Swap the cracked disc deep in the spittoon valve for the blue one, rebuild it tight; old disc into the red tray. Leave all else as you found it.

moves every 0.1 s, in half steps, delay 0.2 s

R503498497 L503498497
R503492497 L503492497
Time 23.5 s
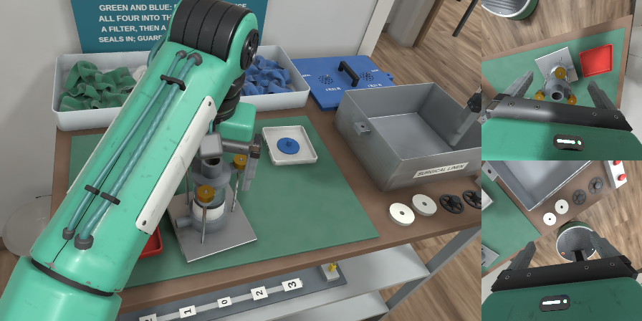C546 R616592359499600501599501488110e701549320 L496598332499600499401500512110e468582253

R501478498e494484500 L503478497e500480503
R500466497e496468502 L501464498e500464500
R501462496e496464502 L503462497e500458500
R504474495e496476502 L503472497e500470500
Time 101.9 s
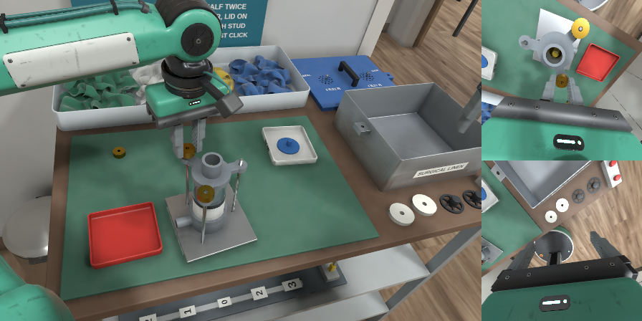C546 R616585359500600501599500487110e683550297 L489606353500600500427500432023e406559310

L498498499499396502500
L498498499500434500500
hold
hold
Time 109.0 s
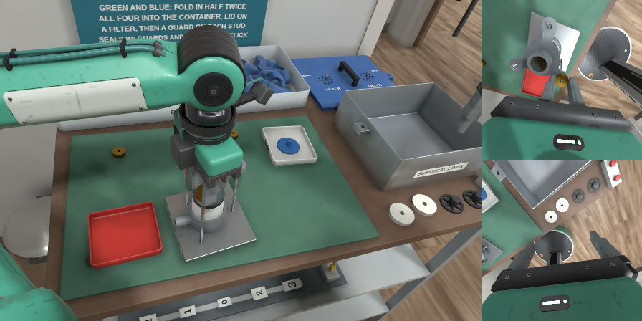C546 R616585359500600501599500487110e683552297 L497607333500600500550500414024e407567313

L500502500500462500500
L500502500497418500500
L498500499497392500500e501490498
L498500499499388502500
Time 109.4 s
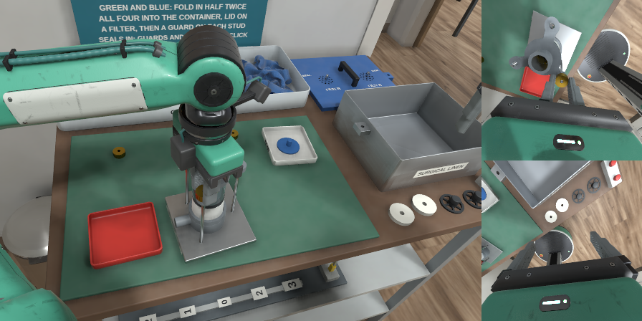C546 R616585359500600501599500487110e683552297 L497607333500600500574500433023e407567313

L498500499499386502500
L498500499499388502500
L498500499499386502500e503486500
L498500499499388502500
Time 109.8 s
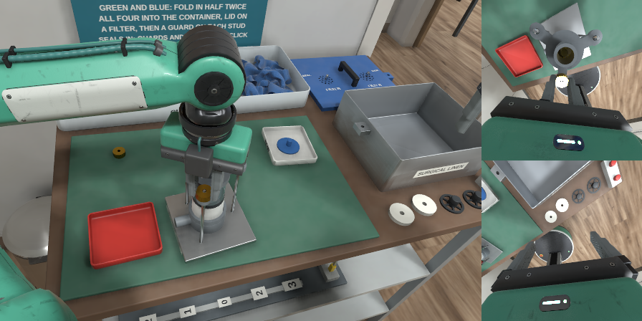C546 R616585359500600501599500487110e682552297 L497607333500600500600500500023e407565312

L498500499499388502500
L498500499499390502500
L498500499499388502500e503488500
L498500499499390502500
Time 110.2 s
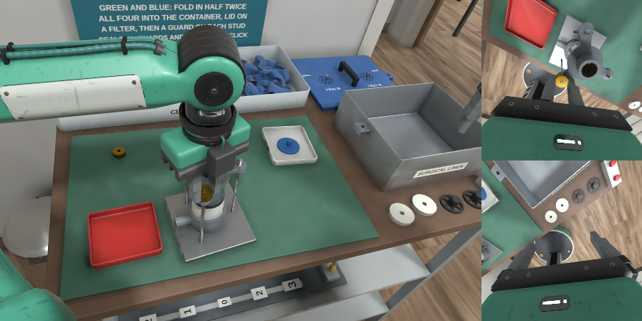C546 R616585359500600501599500487110e683552297 L497607333500600500558500582023e407563312

L498500499499388502500
L498500499497388500500
L498500499497388500500e503488500
L498500499497386500500
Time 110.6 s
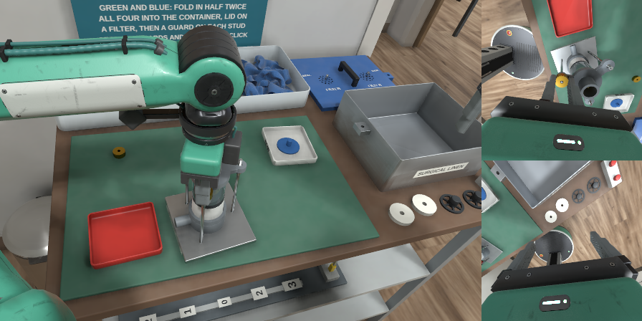C546 R616585359500600501599500487110e682552297 L497607333500600501478500598023e406561311

L498500499497388500500
L498500499497388500500e503490500
L500500497497388500500
L500498497497388500500
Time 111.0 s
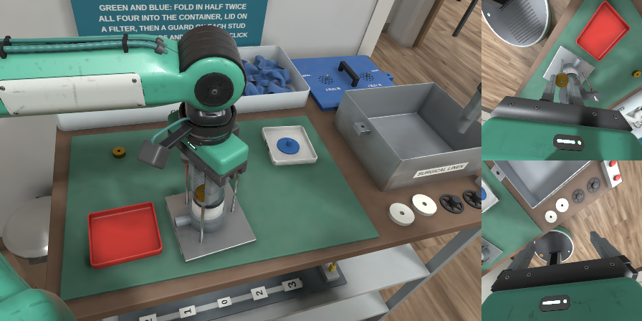C546 R616585359500600501599500487110e683552297 L497607333500600500418500557023e406558310

L500498497497388500500e501490498
L500498497497388500500
L500498497499388502500
L500498497499388502500e504488501
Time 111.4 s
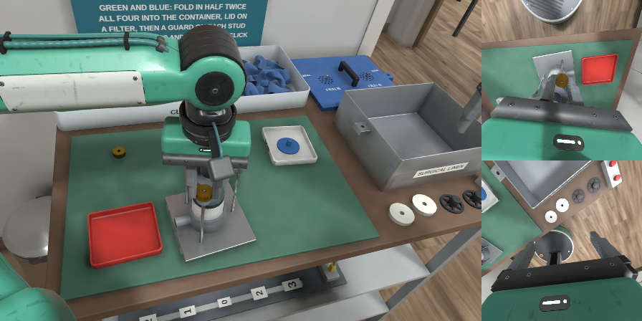C546 R616585359500600501599500487110e683552297 L497607333500600500403500476023e406556310

L500498497499390502500
L500498497499392502500
L500498497499426502500
L500498497500472500500
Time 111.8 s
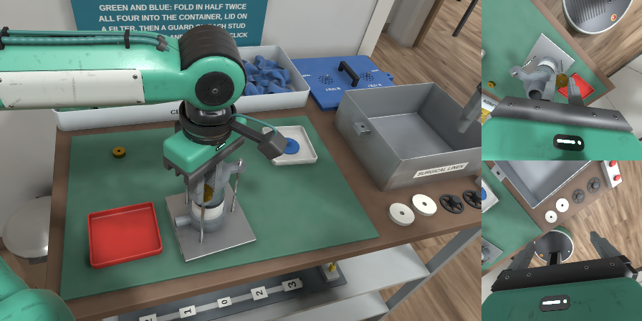C546 R616585359500600501599500487110e683552297 L497607333500600500454500411023e406554309

hold
hold
L500498497500500500510
L500498497500510500509
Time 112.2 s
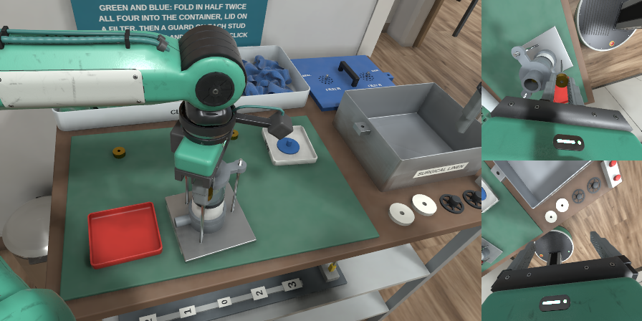C546 R616585359500600501599500487110e683552297 L497607333500600500475500403023e406554309

L501498498500548500500e505496504
L500498500500588500500
L501498498501608498500
L500500497501612498500
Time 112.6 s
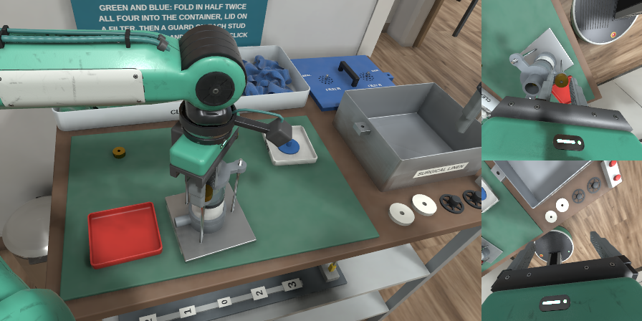C546 R616585359500600501599500487110e683552297 L497607333500600500434500425032e407554309

L498500499502612501500e499508504
L500498497502610501500
L501498498501610498500
L501498498501610498500e502510504
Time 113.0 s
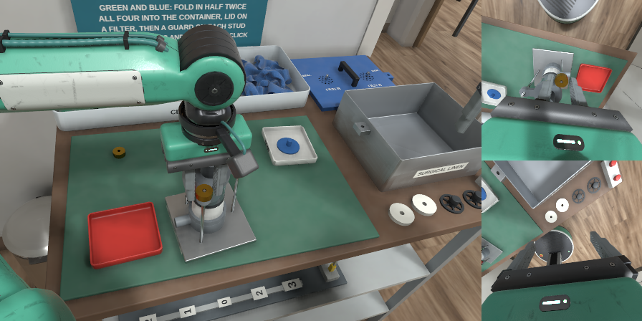C546 R616585359500600501599500487110e683552297 L497607333500600500401500489032e407557310

L498498499502612501500
L500498497502612501500
L500500497501612498500e503508503
L500500497501612498500
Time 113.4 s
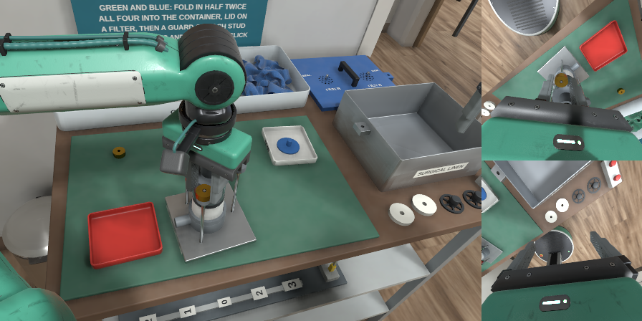C546 R616585359500600501599500487110e683552297 L497607333500600500425500567032e407559311

L500498497501610498500
L501498498502610501500e502506507
L501498498502610501500
L500498497501612498500
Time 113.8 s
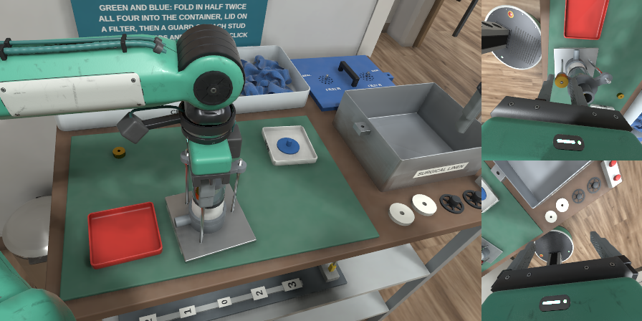C546 R616585359500600501599500487110e683552297 L497607333500600500511500599032e407561311

L500500497501612498500e499512502
L500498497503612500500
L501498498503610500500
L501498498500612500500e503506505
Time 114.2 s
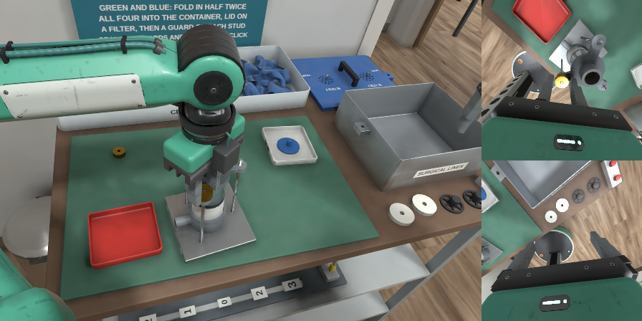C546 R616585359500600501599500487110e683552297 L497607333500600500575500566032e407563312

L500500497500612500500
L500498497501610498500
L500498497501610498500e500510503
L500498497503612500500
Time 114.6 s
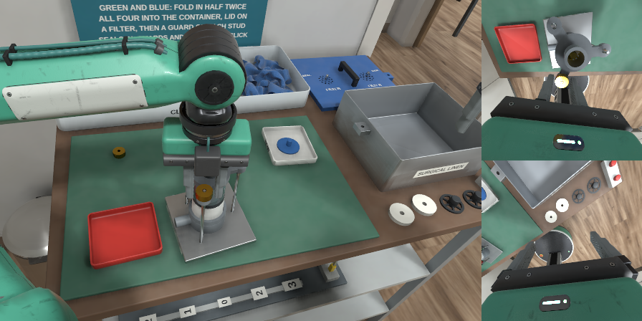C546 R616585359500600501599500487110e683552297 L497607333500600500599500488032e407565312

L501498498503612500500e502506504
L501500498501602498481
L498500499500564500500
L498498499500512500500
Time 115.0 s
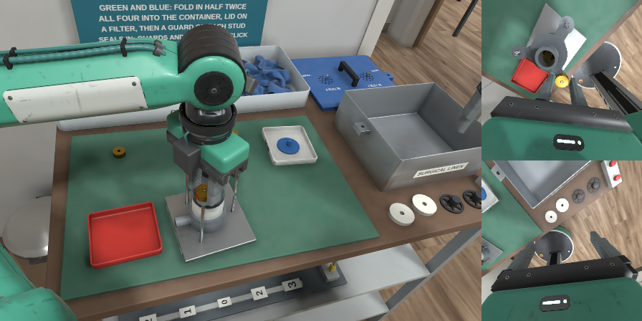C546 R616585359500600501599500487110e683552297 L497607333500600500554500416023e407567313

L498498499500456500500
L498498499500410500500e501490498
L498498499499390502500
L498498499499388502500
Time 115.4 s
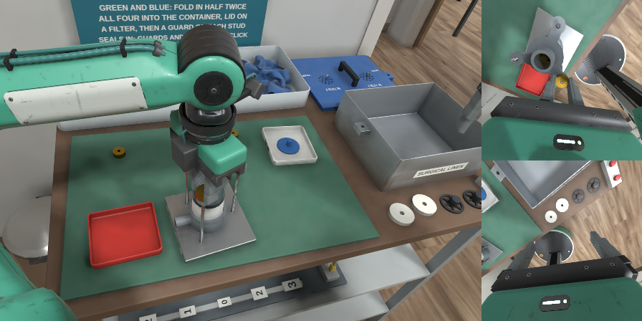C546 R616585359500600501599500487110e683552297 L497607333500600500583500444023e407566312

L498498499499386502500e500490500
L498498499499388502500
L498498499499390502500
L498498499499388502500e500492500
